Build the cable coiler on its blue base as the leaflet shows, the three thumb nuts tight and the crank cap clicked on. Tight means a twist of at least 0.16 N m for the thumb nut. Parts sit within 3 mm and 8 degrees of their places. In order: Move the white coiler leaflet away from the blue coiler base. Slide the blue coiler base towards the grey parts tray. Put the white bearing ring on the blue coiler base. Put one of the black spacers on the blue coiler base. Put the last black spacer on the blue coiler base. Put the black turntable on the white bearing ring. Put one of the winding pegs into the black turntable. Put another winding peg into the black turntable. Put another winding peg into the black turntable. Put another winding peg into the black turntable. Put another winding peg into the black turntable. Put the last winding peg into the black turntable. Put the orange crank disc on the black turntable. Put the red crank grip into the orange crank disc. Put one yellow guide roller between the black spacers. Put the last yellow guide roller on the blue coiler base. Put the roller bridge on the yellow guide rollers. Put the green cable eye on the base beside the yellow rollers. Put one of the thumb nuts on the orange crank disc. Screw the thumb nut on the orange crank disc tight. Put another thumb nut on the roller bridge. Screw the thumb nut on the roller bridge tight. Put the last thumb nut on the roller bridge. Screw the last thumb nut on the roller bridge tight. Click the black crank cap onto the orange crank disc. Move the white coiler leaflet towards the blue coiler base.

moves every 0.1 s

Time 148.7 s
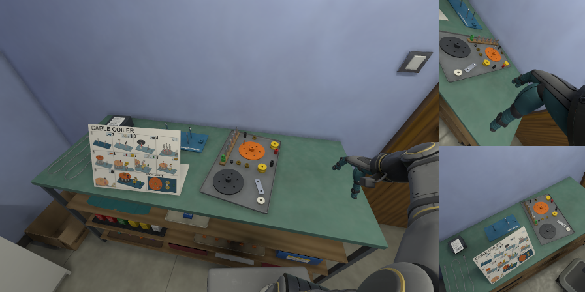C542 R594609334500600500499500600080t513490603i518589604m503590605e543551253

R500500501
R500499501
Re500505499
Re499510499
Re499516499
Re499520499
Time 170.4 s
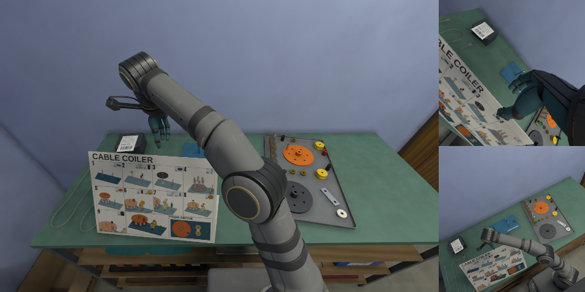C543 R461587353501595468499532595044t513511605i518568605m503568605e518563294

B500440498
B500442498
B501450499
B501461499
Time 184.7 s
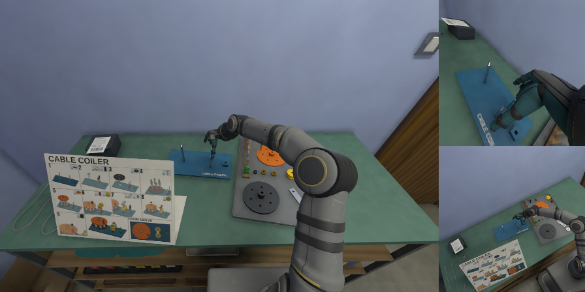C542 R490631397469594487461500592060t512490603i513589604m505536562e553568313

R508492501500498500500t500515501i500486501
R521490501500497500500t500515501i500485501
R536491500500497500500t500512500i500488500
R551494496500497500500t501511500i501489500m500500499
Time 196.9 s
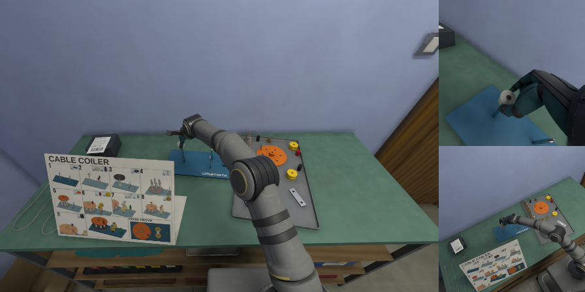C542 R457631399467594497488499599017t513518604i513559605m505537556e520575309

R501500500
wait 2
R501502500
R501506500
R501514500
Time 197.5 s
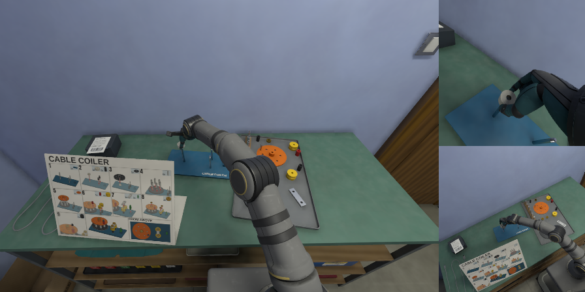C542 R457632399467594497488499599017t513518604i513559605m505537556e520576310

R501522500
R501530500
R501535500
R501538500
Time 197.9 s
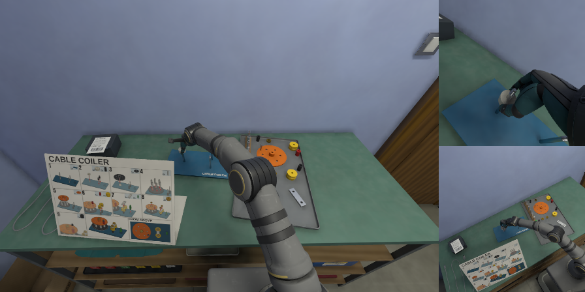C542 R457641399467594497488499599017t513518604i513559605m505537556e520578311

R501538500
R501537500
R501533499
R501527499
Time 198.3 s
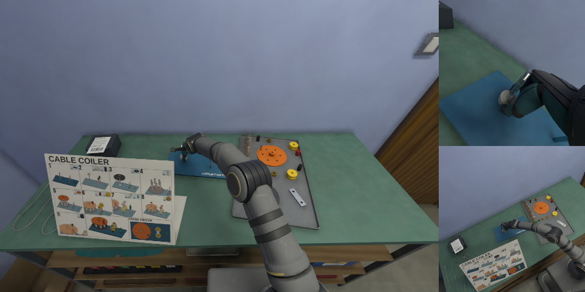C542 R457653399467594497488499599017t513518604i513559605m505537556e518582312

R501521499t501505500
R501514500
R501509500
hold
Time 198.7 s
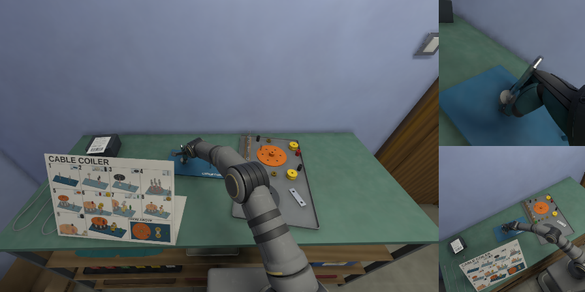C542 R457658399467594497488499599017t513518605i513559605m505537556e518585313

hold
R501500500
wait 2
Rt500503500i500498500
Rt499500500i500499500
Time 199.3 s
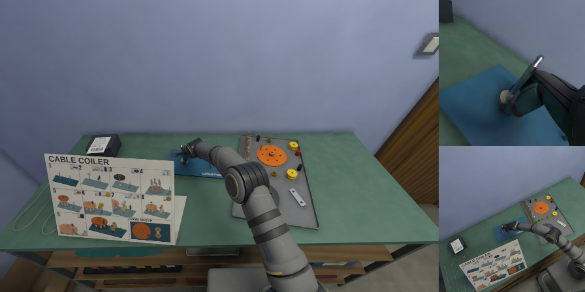C542 R457658399467594497488499599017t513518605i513559605m505537556e518585313

Rt500499500i500501500
Rt500498500i500501500
Rt500497500i500502500
Rt500496500i500503500
Rt499491500i500507500m500500502
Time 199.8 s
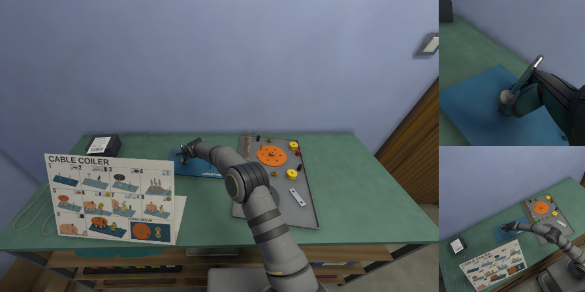C542 R457658399467594497488499599021t514516605i513563605m505537556e518585313

Rt499491499m500499504
Rt499492499m500500505
Rt499494499m500500504
Rt499497500m500500503
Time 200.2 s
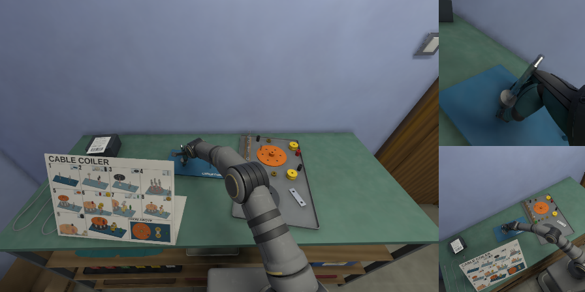C542 R457658399467594497488499599032t513507604i513568605m505537561e517585313

hold
R501496500t499500500e503500501
R501490500t499501500e504497500
R501479500t500503500e505492499
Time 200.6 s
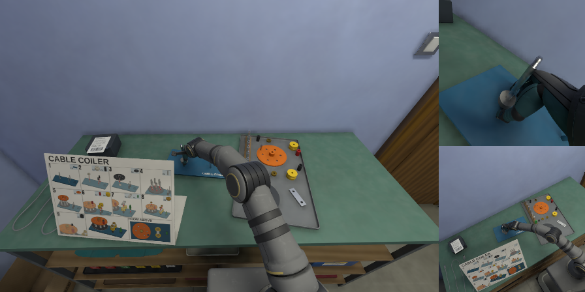C543 R459663398467594497488499599032t512507604i513568605m505537562e519591312

R500465500
R501451500t501503500
R501438500
R503432502500502501500
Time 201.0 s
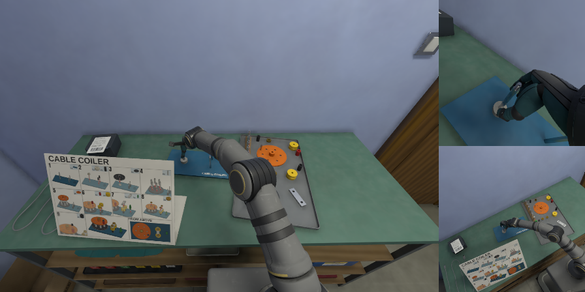C543 R459651398467594497488499599030t513510604i513568605m505537562e521586310

R506432504500506503500
R515440512499511506500
R528451523499515508500
R543465533500517509500
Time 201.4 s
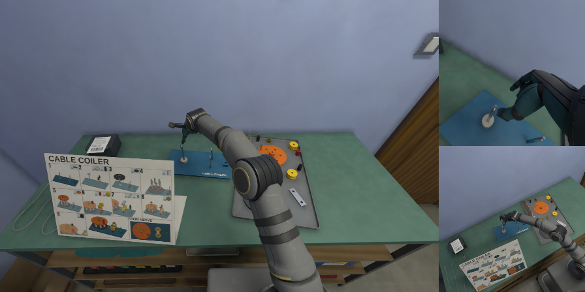C543 R463630402462592500500499600029t513510604i513568605m505537562e523581308

R554478537500518510500
R562488538501517509500
R567496536501516509500
R569501533502515508500
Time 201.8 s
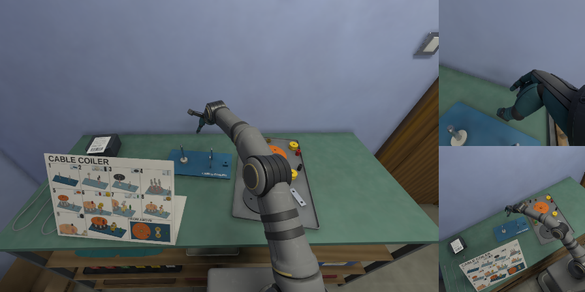C543 R482626414453588509518500598029t513510604i513568605m505537562e529583310

R571505529502515507500
R572509525502514507500
R572512523502514507500
R573514520503514507500
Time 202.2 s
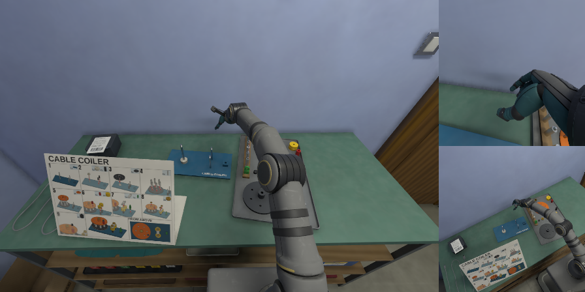C543 R500628422449585517531500595029t513510604i513568605m505537562e537584312

R573516518503514506500
R573518515503514506500
R573520513503514506500
R572522512503514507500
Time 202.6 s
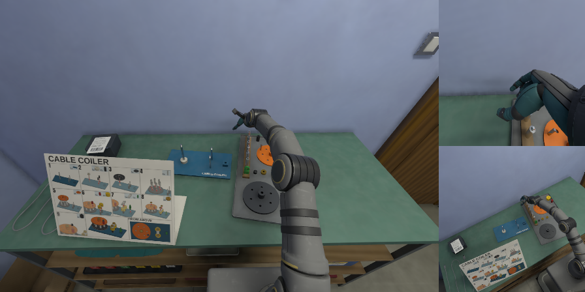C543 R526637431447580528547500588029t513510604i513568605m505537562e546588317

R571524512504515507500
R570527511505516507500
R568531511506518507500
R560534510506519507500
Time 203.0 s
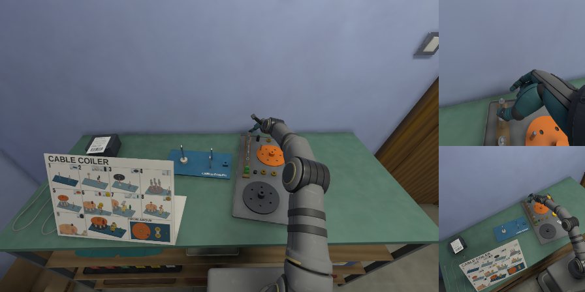C543 R548645435447574542562500579029t513510604i513568605m505537562e554593318

R547535508506519507500
R532531506506516506500
R518524503505512504500
R509516501503508503500
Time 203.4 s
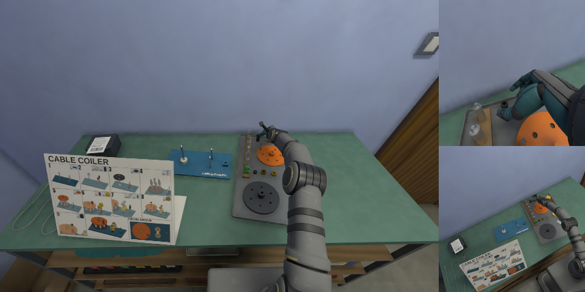C543 R558654438450568554574500568029t513510604i513568605m505537562e555599319

hold
hold
hold
hold
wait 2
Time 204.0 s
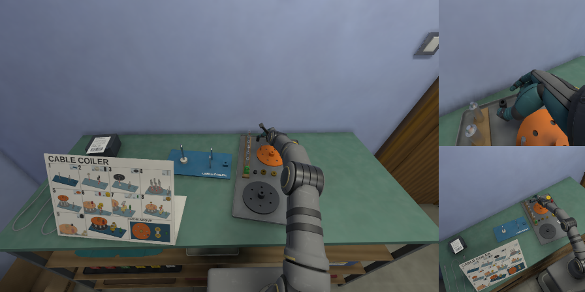C543 R558656438451567556575500566029t513510604i513568605m505537562e554600320

hold
R499499500
hold
R499499500
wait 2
R499502502t500505500i500495500
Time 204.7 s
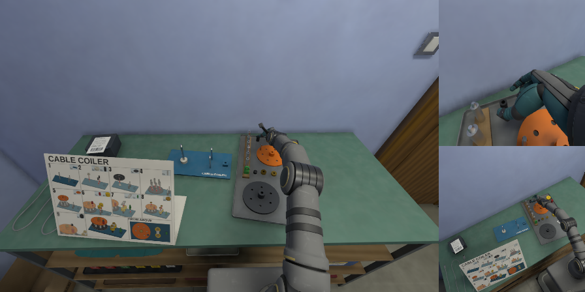C543 R558656438451567556575500566029t513510604i513568605m505537562e554599320

R498504504
R497510508t500505500i500495500
R497514512t500504500i500497500
R497520511i500497500
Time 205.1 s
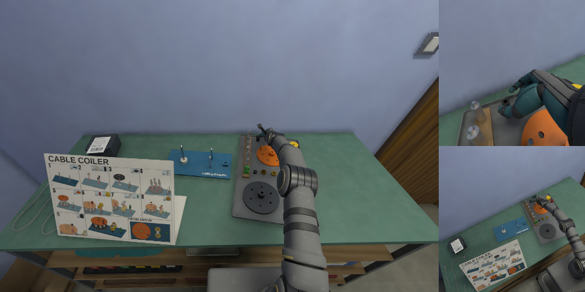C543 R557659440451567556575500566021t513516604i513562605m505537562e553604321

R498523509t500500501i500498500
R498520505t500501500
R499515502t500505499i500494499m500500499
R500508501t500502500i500499500m500500501
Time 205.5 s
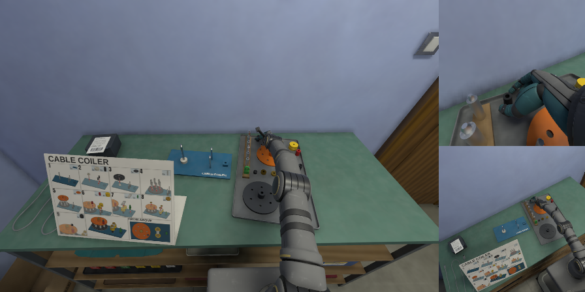C543 R556665442451567556575500566016t513519604i513559605m505536562e552612323

R500504500i500501500
Rt500498501m500500501
hold
hold
Rt500506500i500496500
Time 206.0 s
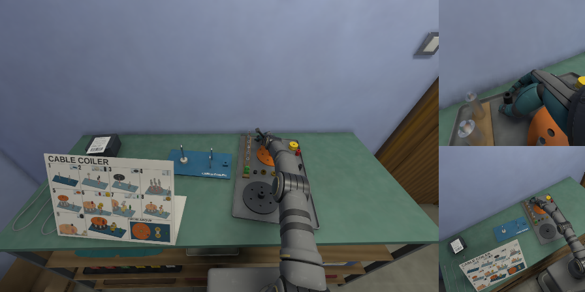C543 R556666442451567556575500566019t513517605i513561605m505536563e552613323

hold
Rt500506499i500496500
Rt500505500i500496500
Rt500504500i500496500
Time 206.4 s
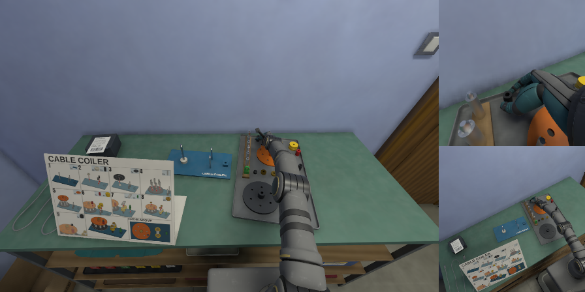C543 R556666442451567556575500566010t513524604i513557605m505536563e552613323

Ri500496500
Rt500504500i500496500
Rt500505500i500496500
Rt500502499i500499499
Rt500505498i501495498m500500499
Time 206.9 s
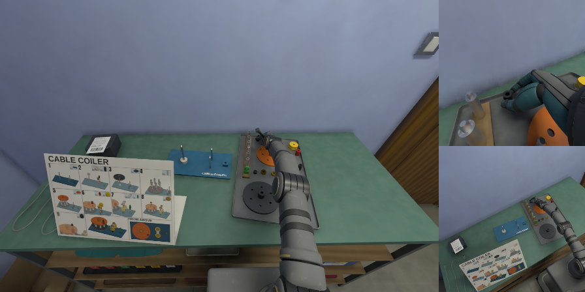C543 R556666442451567556575500566005t513527605i513554606m505536563e552613323

Rt500509497i501491497m500500497
Rt501510497i502490497
R501497500i501490497m500500497
R501491500t501510497m500500497
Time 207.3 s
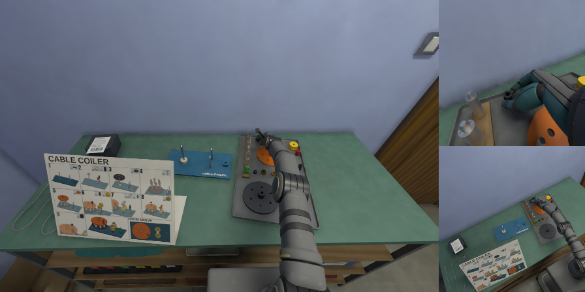C543 R556666442451567556575500566004t513528604i513552605m505536560e552613323

R500480499500498500500
R498466498500493500500m500500497
R493453495500487500500
R484444491500482500500
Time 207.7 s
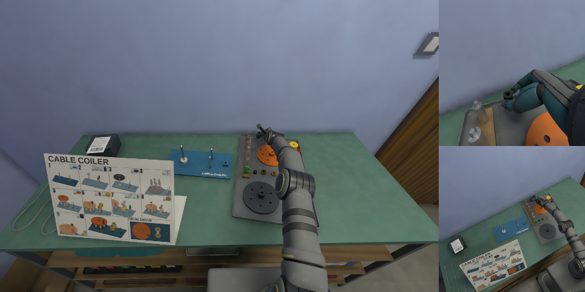C543 R556660442449567554573500568004t513528604i513552605m505537557e554608322

R473443484500478500500m500500498
R460448477501477500500
R450457471501477500500e521462480
R443468466500478500500m500501498
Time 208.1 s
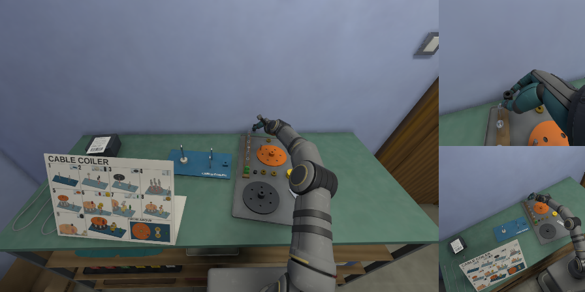C543 R545642436438567541555500584004t513528604i513552605m505537555e561596317

R438477464500480500500
R436485462500482500500
R435491462500484500500
R435496461499485500500
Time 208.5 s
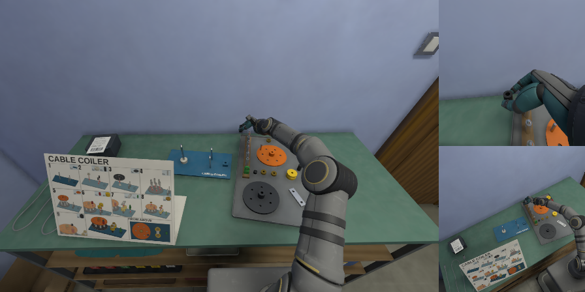C543 R526636424431567528537499593004t513528604i513552605m505538553e563587311

R435499461499487500500
R436502461499487500500
R439505463500488500500
R445509467500489500500
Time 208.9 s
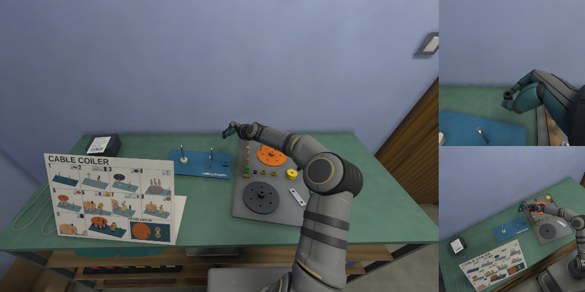C543 R506636412428567518524500597004t513528604i513552605m505538553e561581308

R456512474500492500500
R469513482500494501500
R483512489499496501500
hold
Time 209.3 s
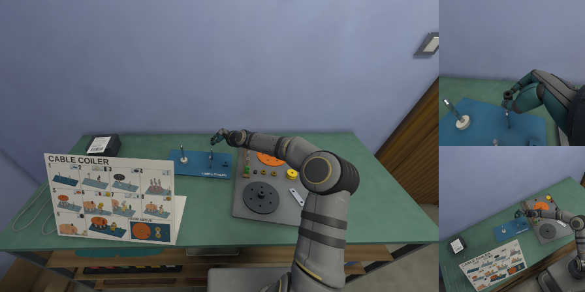C543 R494637402427567512516500599004t513528604i513552605m505538553e559578306

hold
R499501499500499500500
R500500500
hold
hold
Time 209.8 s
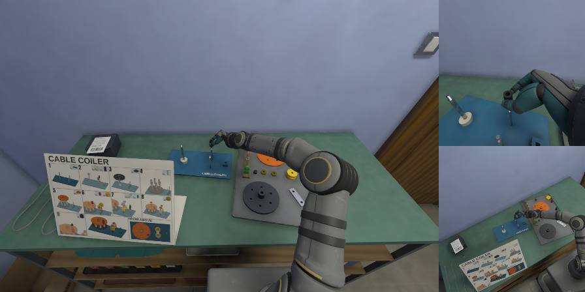C543 R493641405427567511515500599004t513528604i513552605m505538553e559581309

hold
R500501499
R500502499
R500503499
R500503499
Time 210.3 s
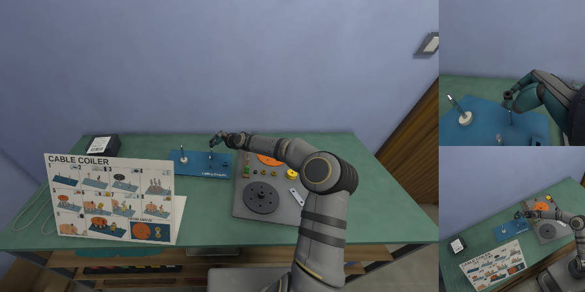C543 R493642404427567511515500599004t513528604i513552605m505538553e559581309

R500503500
R501504500
R501505500
R501505500
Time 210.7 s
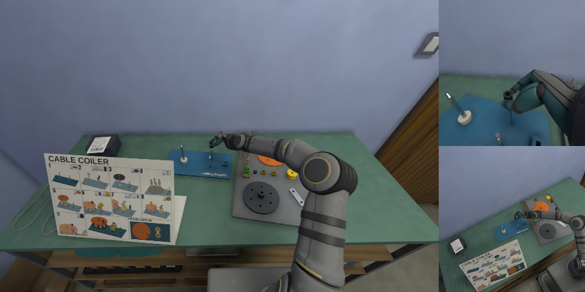C543 R493643404427567511515500599004t513528604i513552605m505538553e559582310

R500506500
R500505500
R500504500
hold
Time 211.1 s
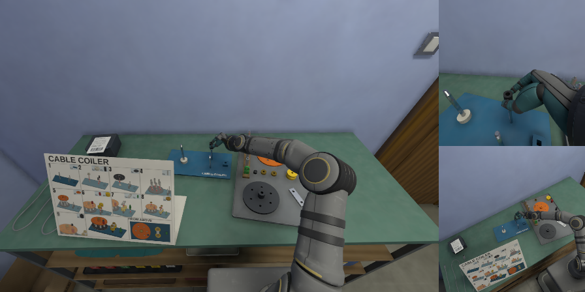C543 R493645404427567511515500599004t513528604i513552605m505538553e560583310

hold
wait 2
R501504500
R501509500
R501520500
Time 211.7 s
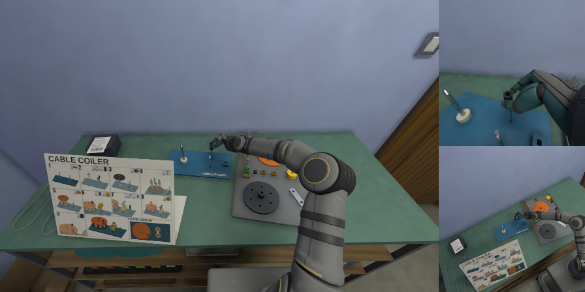C543 R493646404427567511515500599004t513528604i513552605m505538553e560583311

R500530500
R500538500
R500539500
R501534500
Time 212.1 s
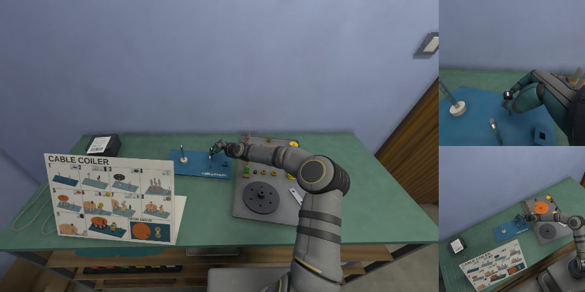C543 R493654404427567511515500599004t513528604i513552605m505538553e561589314

R501528500
R501519500
R500512500
R500506500
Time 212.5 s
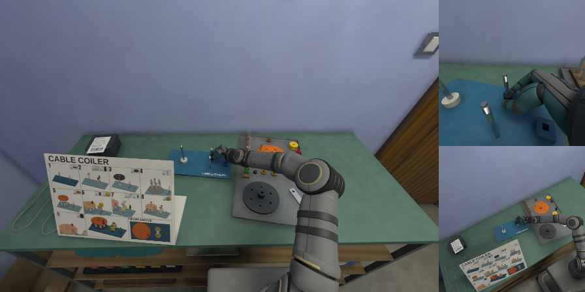C543 R493663404427567511515500599004t513528604i513552605m505538553e562594316

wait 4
Rt501508498i501493499
Rt500503499i500498499
Rt500499500i500501500
Rt500499500
Rt500498500i500502500
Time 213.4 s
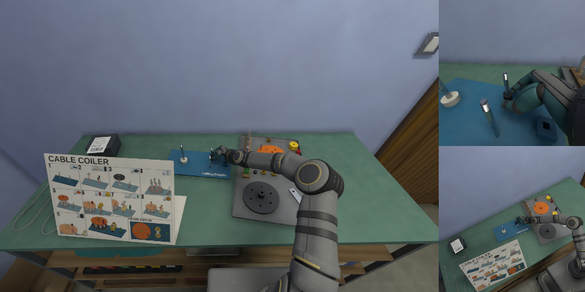C543 R493664404427567511515500599007t513526604i513554605m505538553e562595316

Rt500498500i500502500
Rt500492500i500506500m500500501
Ri500506500m500499505
Rm500500505
Rm500500505
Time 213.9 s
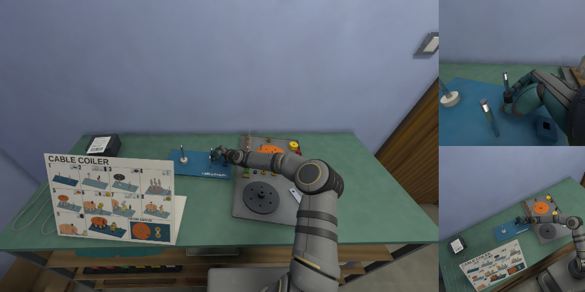C543 R493664404427567511515500599016t513520604i513560605m505537556e562595316

Rm500500505
R501499500
R501498500
R501493500
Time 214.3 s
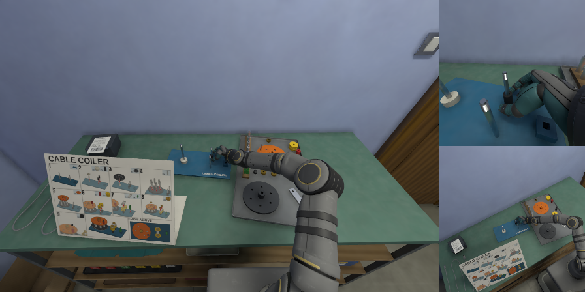C543 R493664404427567511515500599018t513518604i513561605m505537561e562595316

R500487500m500500501
R500474500t500499500
R500462500500500499500
R502453499499501497500
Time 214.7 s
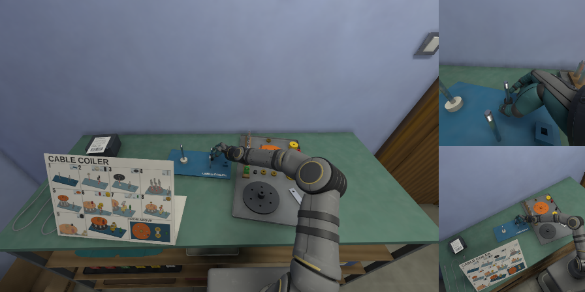C543 R493659404427567511515500599018t513518604i513561605m505537562e561590314

R505450500498503494500
R520457501498506490500
R536467502497508486500
R554479502497509485500
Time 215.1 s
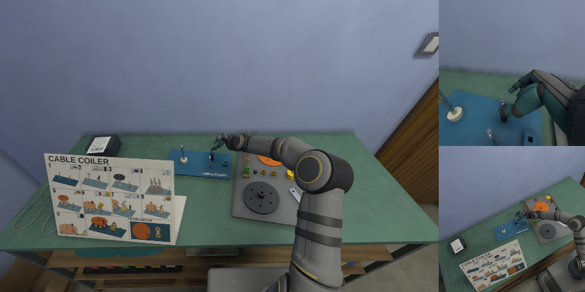C543 R496643401432572512518500598019t513517604i513561605m505537562e555575305

R564487501497508486500
R570494499497507487500
R572498497497506489500
R573500495497505490500
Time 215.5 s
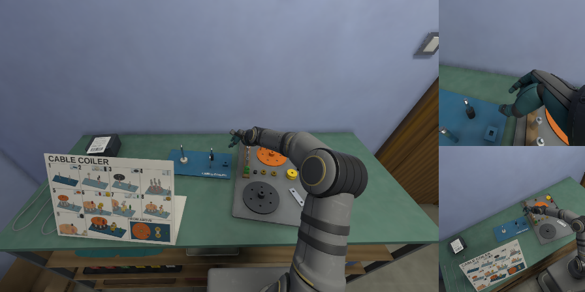C543 R519642405446583516528500596019t513517604i513561605m505537562e555571302

R572502493497505492500
R572504492497504493500
R572505490497504493500
R572506489498503493500
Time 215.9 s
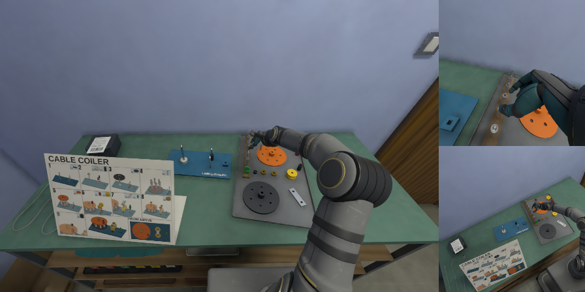C543 R541643402454587516533500595019t513517604i513561605m505537562e562571299

R572507487498503494500
R571508485498503494500e530506486
R571508484498503495500
R570509483498503495500
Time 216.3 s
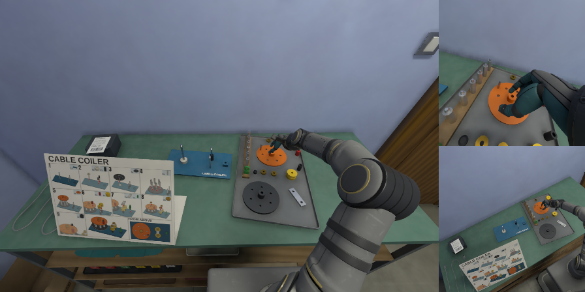C543 R563646398460590515536500593019t513517604i513561605m505537562e571572294

R569510481498503495500
R569511480498503495500
R567512479498503496500
R561514479498503496500
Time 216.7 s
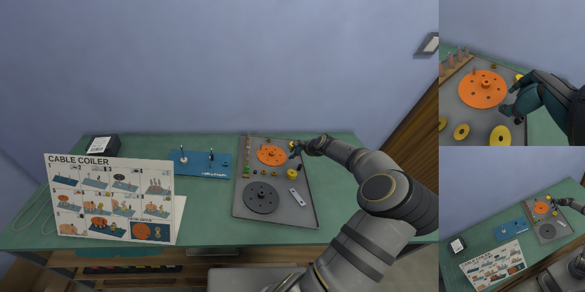C543 R585649392465593514538500592019t513517604i513561605m505537562e579575290

R553515481498502496500
R538515485
R524514490499501498500
R512510495
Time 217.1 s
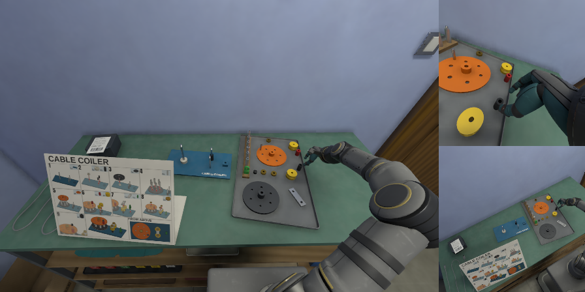C543 R598653387468594514540500592019t513517604i513561605m505537562e584579287

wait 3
R500500500
hold
R500500500
R499501501
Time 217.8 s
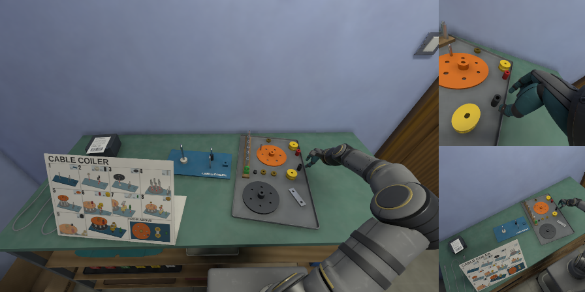C543 R600655386469594513541500591019t513517604i513561605m505537562e585579287

R498503502
R496507505
R494511507
R492515509
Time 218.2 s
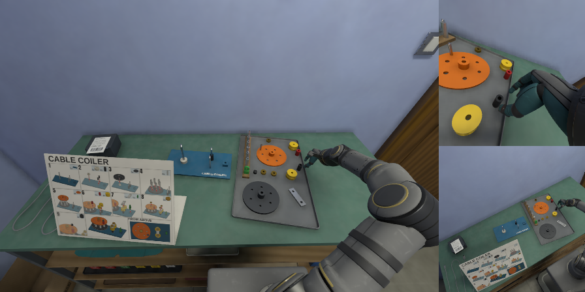C543 R599658388469594513541501591019t513517604i513561605m505537562e585580288

R491518509
R493519507
R496519504
R498515502
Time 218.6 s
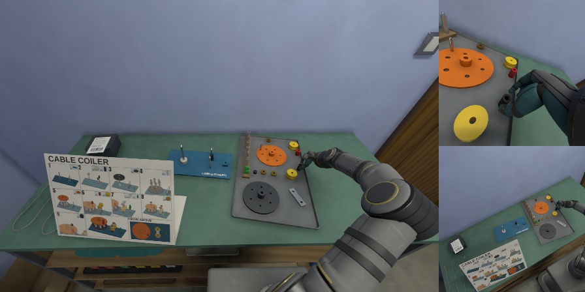C543 R597663390469594513541501591019t513517604i513561605m505537562e585583291

R499511501
hold
hold
hold
hold
